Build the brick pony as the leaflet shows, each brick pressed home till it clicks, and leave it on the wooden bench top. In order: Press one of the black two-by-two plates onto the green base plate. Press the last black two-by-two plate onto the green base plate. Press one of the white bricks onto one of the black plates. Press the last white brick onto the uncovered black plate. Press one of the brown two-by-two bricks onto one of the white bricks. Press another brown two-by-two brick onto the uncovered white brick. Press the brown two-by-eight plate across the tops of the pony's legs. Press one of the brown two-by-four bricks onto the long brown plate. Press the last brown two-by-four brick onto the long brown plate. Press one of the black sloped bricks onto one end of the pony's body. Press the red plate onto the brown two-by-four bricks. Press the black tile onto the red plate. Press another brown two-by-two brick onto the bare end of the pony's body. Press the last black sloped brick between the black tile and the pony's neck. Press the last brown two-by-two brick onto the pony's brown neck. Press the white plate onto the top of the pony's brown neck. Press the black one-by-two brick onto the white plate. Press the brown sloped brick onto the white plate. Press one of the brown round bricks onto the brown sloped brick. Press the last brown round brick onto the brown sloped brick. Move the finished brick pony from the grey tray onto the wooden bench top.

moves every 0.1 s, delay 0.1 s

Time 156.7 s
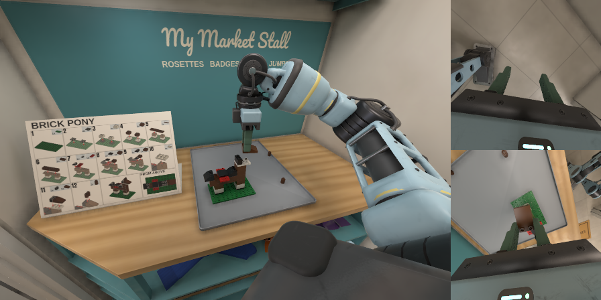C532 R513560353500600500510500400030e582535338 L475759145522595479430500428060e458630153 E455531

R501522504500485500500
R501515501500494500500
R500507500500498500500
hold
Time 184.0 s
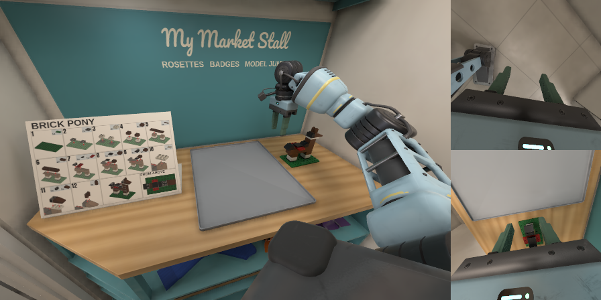C532 R550563393500600500469500595052e590539335 L475759145522595479430500428060e459630154 E455531

hold
hold
hold
hold
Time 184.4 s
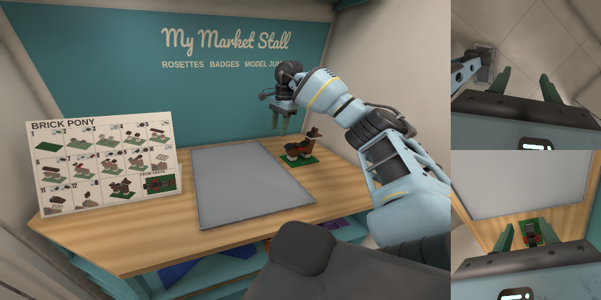C532 R550563393500600500469500595052e590539335 L475759145522595479430500428060e459630154 E455531

hold
hold
hold
hold
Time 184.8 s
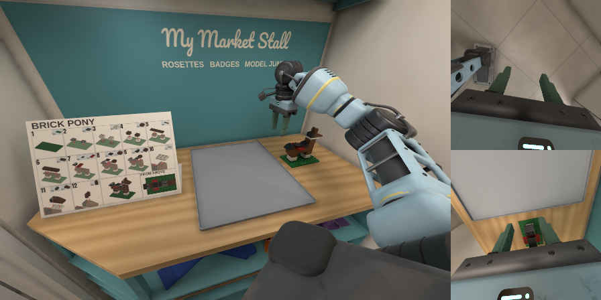C532 R550563393500600500469500595052e590539335 L475759145522595479430500428060e459630154 E455531

done
